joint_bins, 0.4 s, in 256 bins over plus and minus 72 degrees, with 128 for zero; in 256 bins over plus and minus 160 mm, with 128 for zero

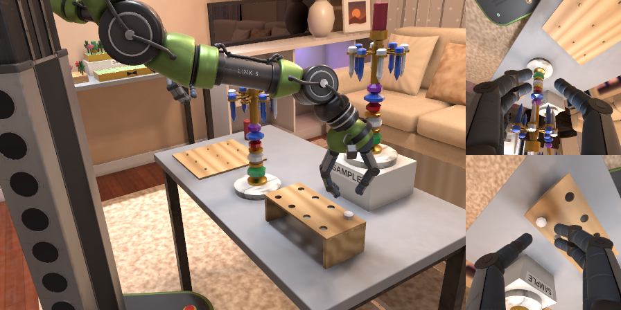R joints -9 13 62 -17 -37 -154, 590 -162 142, 1 0 -100, -99 12 -1, 31, tips 0 -25 146, 12 24 147, -12 23 147. L joints -22 -54 130 -45 -63 -69, 220 238 269, 31 -14 -94, 42 91 0, 31, tips 0 25 145, 12 -24 147, -12 -24 147. Torso joints 827. Base. Camera 379 -888 538, -3 92 -39, 100 1 -7

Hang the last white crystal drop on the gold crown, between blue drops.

128 129 127 128 129 128 63 128 128 128 128 128 128 128 128 128 128 128 128 128 128 128 62 128 128 128 128 128 128 128 128 128 128 128 128 128
